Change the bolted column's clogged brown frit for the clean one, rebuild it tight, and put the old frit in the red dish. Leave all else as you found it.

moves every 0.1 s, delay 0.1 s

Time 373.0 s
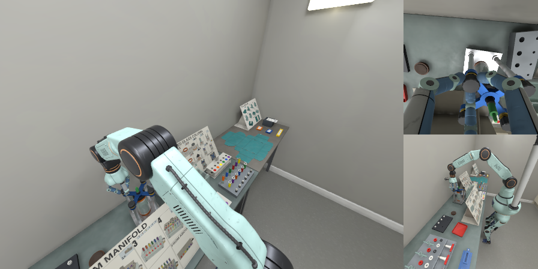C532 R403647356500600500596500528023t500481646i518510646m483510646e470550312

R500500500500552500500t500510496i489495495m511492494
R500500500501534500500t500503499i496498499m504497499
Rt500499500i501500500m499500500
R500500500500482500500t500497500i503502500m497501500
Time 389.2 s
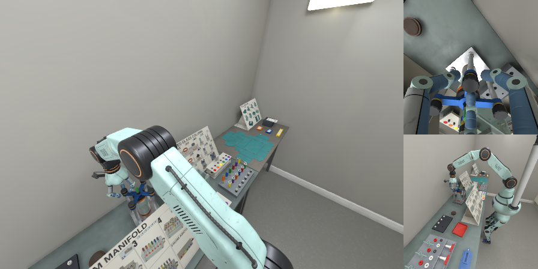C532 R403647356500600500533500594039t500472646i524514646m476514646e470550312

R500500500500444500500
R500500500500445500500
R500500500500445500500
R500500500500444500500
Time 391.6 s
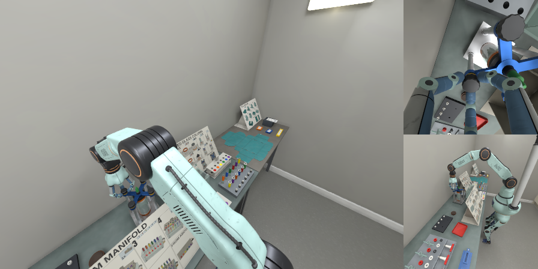C532 R403647356500600500570500429027t500479647i519511647m481511646e470550312

R500501500500536500500t500512494i483491491m514492492
R500500500500528500500
Ri484492493m512492494
hold
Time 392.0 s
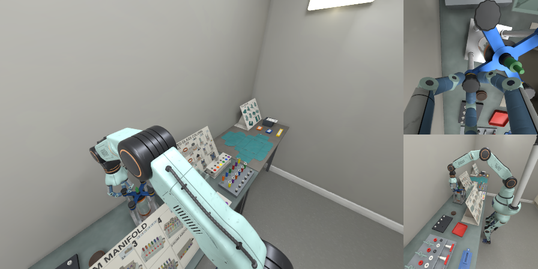C532 R403648356500600500540500408024t500481646i518510646m483510645e470551312

hold
R500500500500522500500
R500500500500545500500
R500500500500553500500t500512494i484492491m513492493
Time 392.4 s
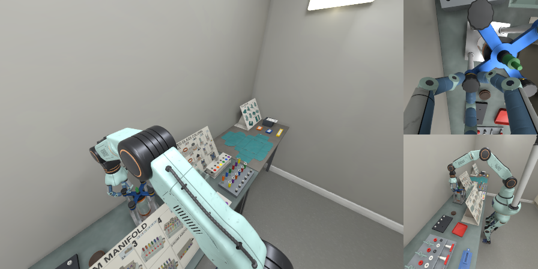C532 R403648356500600500527500404024t500481646i518510646m483510645e470551312

R499500500500549500500t500514493i482491490m515491492
R499500500500530500500t500515492i480489488m517489490
R499499500500510500500t500516492i479489488m518489490
hold
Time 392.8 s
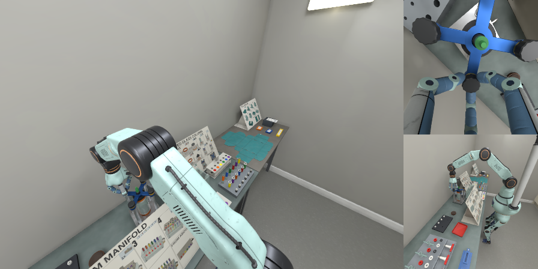C532 R403648356500600500462500407023t500481646i517510646m483510645e470551312

R500499500500500501500
hold
Rt500513494i482491490m514491492
R499500500500504500500t500511495i485493492m511492494
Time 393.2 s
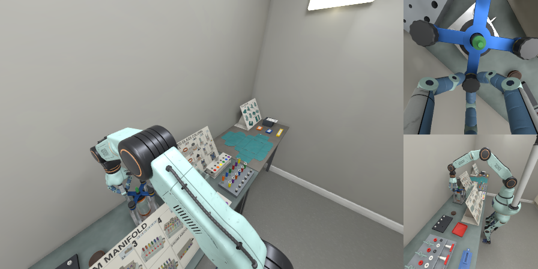C532 R403648356500600500461500408023t500481646i517509646m483510645e470550312

R499499500500522500500
R499499499500542500500t500512495i483492492m512492494
R499499500500551500500t500514493i481491490m514490492
R500499500500549500500t500516493i479490489m516489491
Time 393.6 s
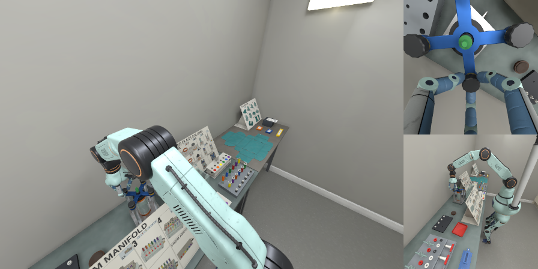C532 R403648355500600500434500425024t500480646i518509646m483510645e470550312

R500499500500532500500t500517492i478490488m517489490
Rt500514493i481492490m514490492
Rt500515492i478492489m515488491
Rt500516492i477491488m516487490
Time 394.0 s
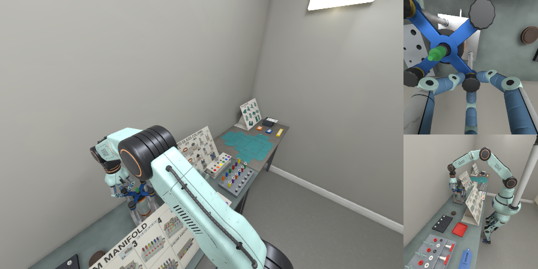C532 R404648356500600500407500464023t500481646i518508646m484511645e470550312

R499499499500503500500
R499499499500517500500
R500499500500529500500
R500499500500522500500
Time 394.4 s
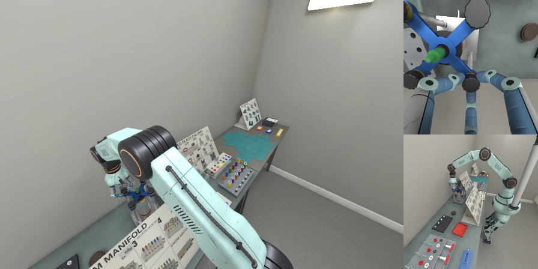C532 R403648355500600500404500474023t500481646i518508646m484510645e470551312

R499499499500509500500i476493488m515486491
hold
hold
Rt500512494i482493491m511490493
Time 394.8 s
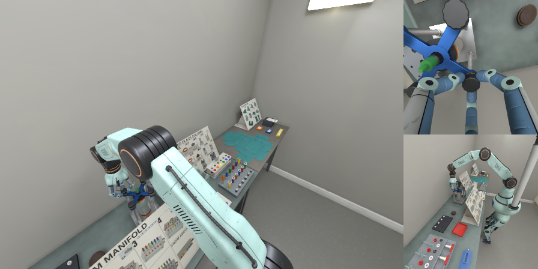C532 R403648356500600500400500493023t500480646i519507646m485511645e470551312

Rt500504498i493498498m504496498
Rt500499500i501501500m499501500
R500499499t500497500i503502500m497502500
Rt500496500i504503500m496503500
Rt500495500i504505500m494502500
hold
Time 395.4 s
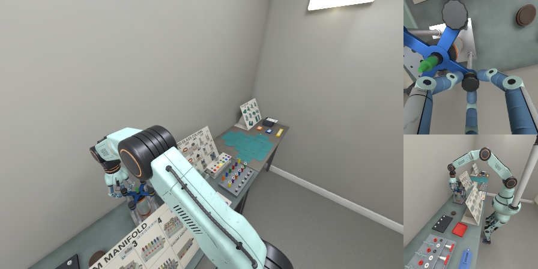C532 R403647355500600500400500493030t500477646i522509646m482513646e470550312

Ri501504500m496500501
hold
hold
R500493500
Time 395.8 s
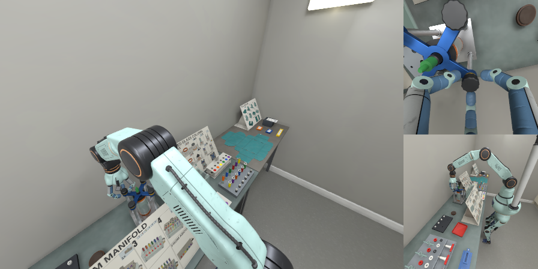C532 R403647355500600500400500493038t500473646i524513646m477514647e470550312

R500485500
R501477500
R502472500
R507475500500496500500
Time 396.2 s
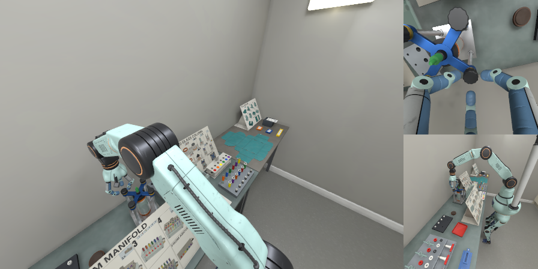C532 R404638355500600500400500493039t500473646i524514646m476514647e473547311

R513483500500491500500
R518491500500486500500
R520496500500483500500
R520499500500482499500
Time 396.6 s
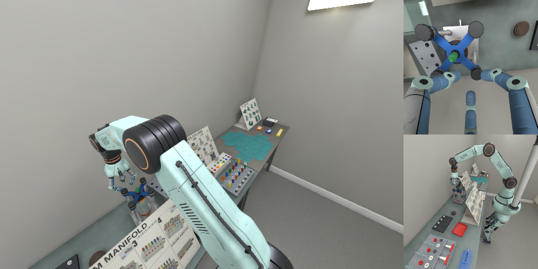C532 R410634355500600500403500477039t500473646i524514646m476514647e477542309

R520500499500482499500
R519500500500482500500
R520500500500482500500
R520500500500482500500
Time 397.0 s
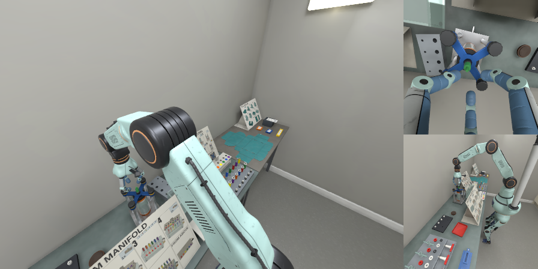C532 R418633355500600500413500451039t500473646i524514646m476514647e482537308

R520499499500482500500
R520500499500482499500
R520500500500482499500
R520500500500482500500
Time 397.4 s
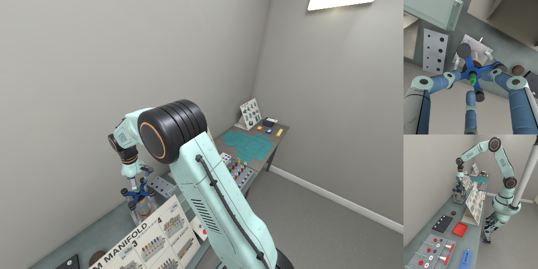C532 R427633355500600500429500429039t500473646i524514646m476514647e487533307

R520499500500482500500
R519501500500482500500
R516503500500483500500
R509503500500490500500
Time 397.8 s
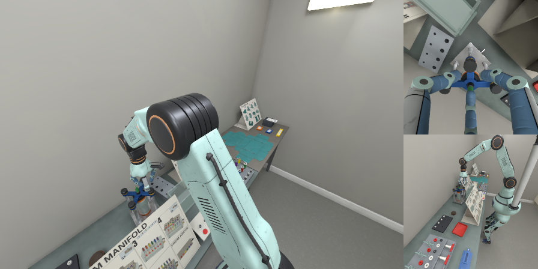C532 R436634355500600500452500413039t500473646i524514646m476514647e492529305

hold
hold
R500506500500493499500
R500512500500485499500
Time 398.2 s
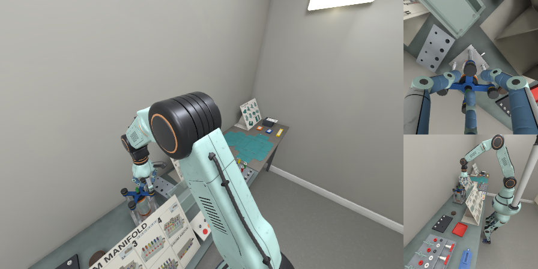C532 R437635355500600500458500409039t500473646i524514646m476514647e494528305

R500514501500482500500
R500514501500482500500
R500514500500482500500
R500514500500482500500
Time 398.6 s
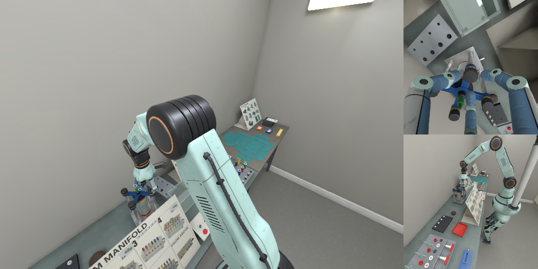C532 R437641355500600500484500401039t500473646i524514646m476514647e492530307

R501514500500482500500
R500513500500483501500
R500507500500490501500
hold
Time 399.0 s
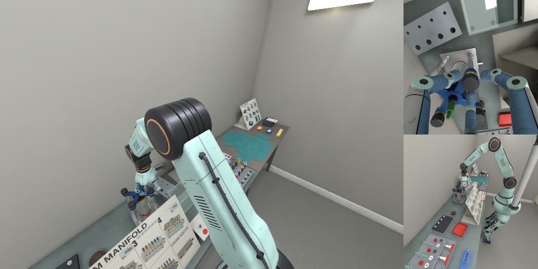C532 R437646355500600500509500400039t500473646i524514646m476514647e490532309

R500500500
Rt500505500i496498500m504497500
hold
Rt500505500i496498500m504497500
Rt500505500i496498500m505498500
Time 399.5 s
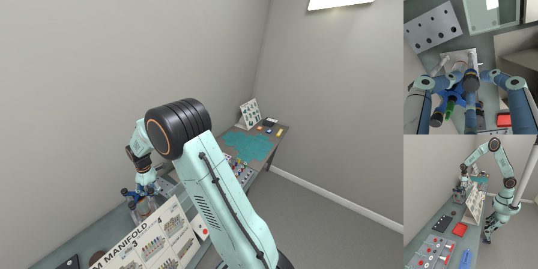C532 R437647355500600500510500400033t500476647i522513646m479512647e490532309

Rt500505500i496498500m505498500
Rt500499500i496498500m505498500
Rt500501499i499499499m502499499
Rt500506497i494496497m508495496
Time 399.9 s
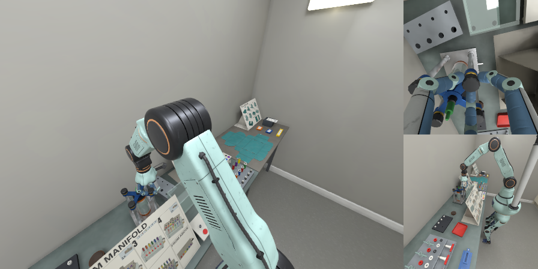C532 R437646355500600500510500400027t500478647i519511647m482510647e490532309

Rt500512495i488493493m513492492
Rt500515494i484491492m517490491
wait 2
R500500500500522500500
R500500500500545499500m516490491
R501500500500553499500
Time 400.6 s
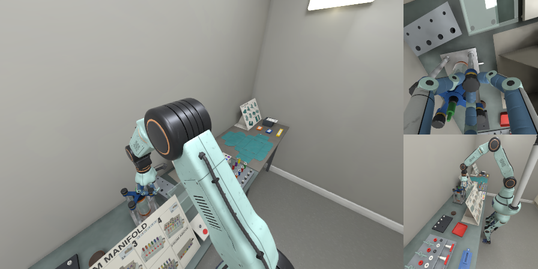C532 R437647355500600500497500400023t500481646i518510646m483510646e490532309

R500500500500554500500
R500500500500553500500
R500500500500554500500
R500500500500554500500
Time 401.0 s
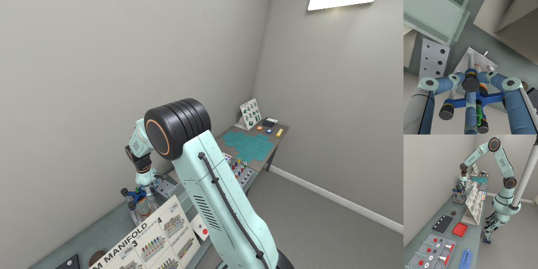C532 R437647356500600500425500433023t500481646i518510646m483510646e489533309

R500500500500554500500
R500500500500553500500
R500500500500553500500
R500500500500554500500
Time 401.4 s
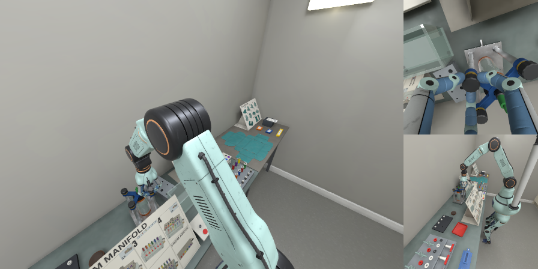C532 R437647355500600500400500508023t500481646i518510646m483510646e489533309

R500500500500553500500
R500500500500554500500
R500500500500554500500
R500500500500554500500
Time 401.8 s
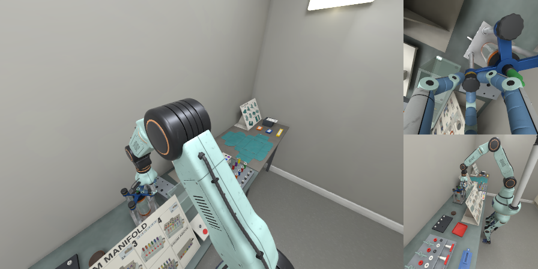C532 R437647355500600500437500578023t500481646i518510646m483510646e489533309

R500500500500554500500
R500500500500554500500
R500500500501554500500
R500500500501554500500
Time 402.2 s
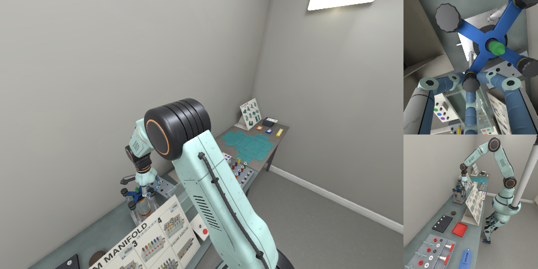C532 R437647355500600499514500599023t500481646i518510646m483510646e489533309

R500500500500554500500
R500500501500554500500
R500500501500554500500
R500500500500553500500
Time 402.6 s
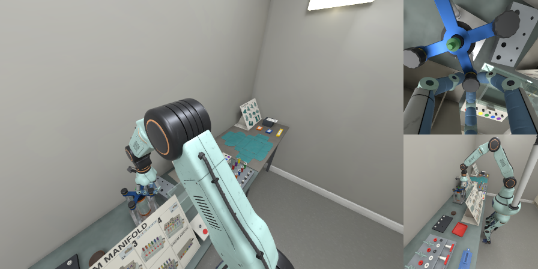C532 R437647355500600500582500558023t500480646i518510646m483510646e489533309

R500500500500553500500
R500500500500554500500i484492492m515489491
R500500500500550500500t500510496i488494494m511491494
R501500500500534500500t500503498i496498498m504497498
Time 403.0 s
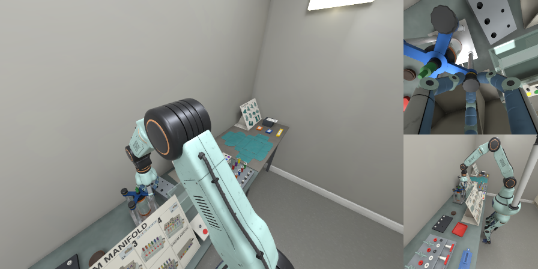C532 R437647355500600500598500481023t500481646i517510646m483510646e489533309

Rt500499500i501500500m499501500
R500500500500482500500t500497500i503501500m498502500
R500500500500457500500t500496500i504503500m496503500
R500500500500447500500t500494500i506503500m494504500
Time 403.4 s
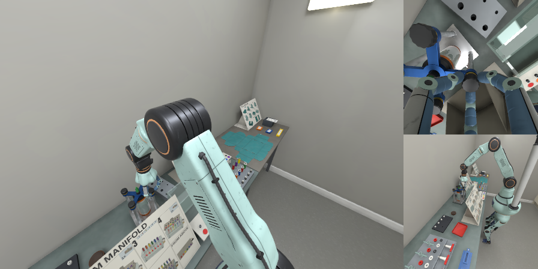C532 R437647355500600500593500463027t500478647i519511646m481511647e490533309

R500500500500445500500t500495500m495503500
R500500500500444500500t500497500i502501500m497501500
R500500500500444500500
R500500500500445500500
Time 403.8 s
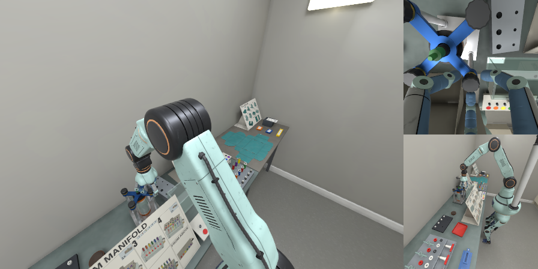C532 R437647355500600500590500543039t500472647i524514646m476514647e489533309

R500500500500445500500
R500500500500445500500
R500500500500444500500
R500500500500444500500
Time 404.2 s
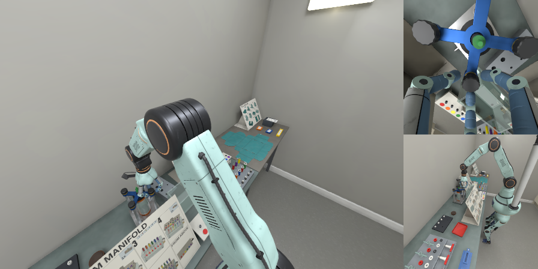C532 R437647355500600500529500596039t500472647i524513646m476514647e489533309

R500500500500445500500
R500500500500445500500
R500500500500445500500
R500500500500445500500
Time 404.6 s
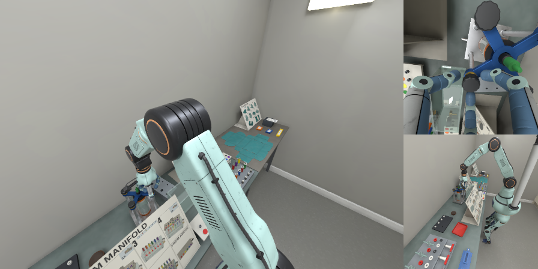C532 R437647355500600500448500585039t500472647i524513646m476514647e489533309

R500500500500445500500
R500500500500445500500
R500500500500445500500
R500500500500446500500
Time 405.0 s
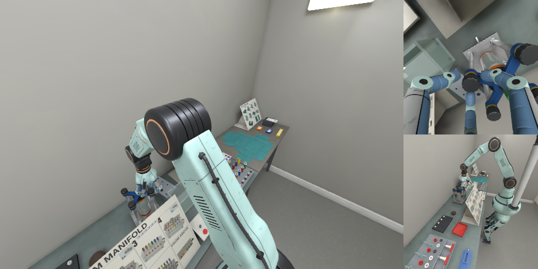C532 R437647355500600500402500518039t500472647i524513646m476514647e490532309

R500500500500445500500
R500500500500445499500
R500500500500445499500
R500500500500445500500
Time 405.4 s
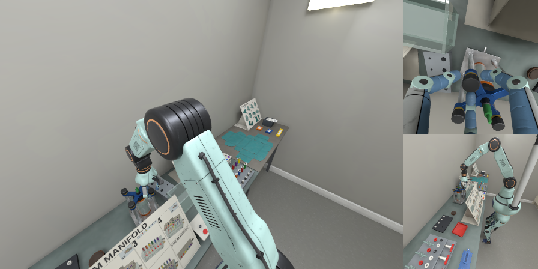C532 R437647355500600500427500431039t500472647i524513646m476514647e489533309

R500500500500445500500
R500500500500444500500
R500500500500444500500t500505500i496498500m505498500
R500500500500445500500
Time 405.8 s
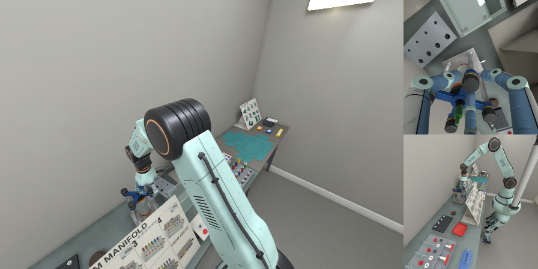C532 R437647355500600500492500400039t500472647i524513646m476514647e489533309

R500500500500449500500t500505500m505498500
R500500500500468500500t500505500i496498500m505497500
R500500500500489500500t500505500m504497500
Rt500501500i496498500m505497500
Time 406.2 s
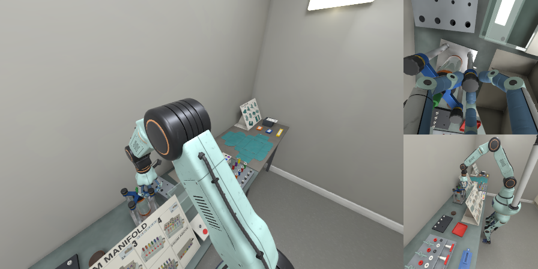C532 R437647355500600500557500418029t500478647i520511646m481511647e489533309

R500500500t500499499i496498500m500500499
R500500500500504500500t500505498i497498498m505497497
R500500500500523500500t500511496i491495495m511493494
R500500500500544500500t500514495i487493493m516491492
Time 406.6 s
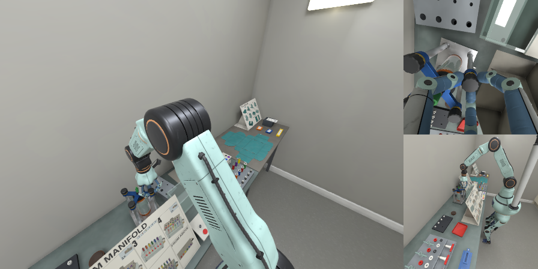C532 R437647355500600500557500418026t500478647i518510647m481511647e489533309

R500500500500553500500t500510496i489495495m512492494
R500500500500554500500t500511495i488494494m513490493
R500500500500555500500t500512495i486493493m514489492
R500500500500555500500t500513494i484492492m516488491
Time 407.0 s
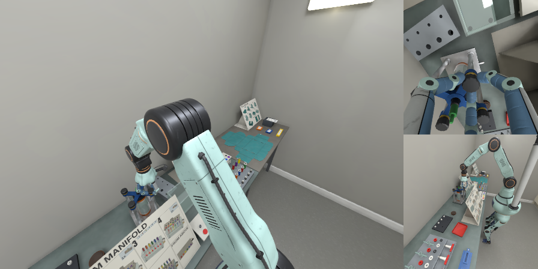C532 R437647355500600500487500401024t500480646i518510646m483511646e489533309

R500500500500555500500
R500500500500555500500
R500500500500554500500
R500500500500554500500
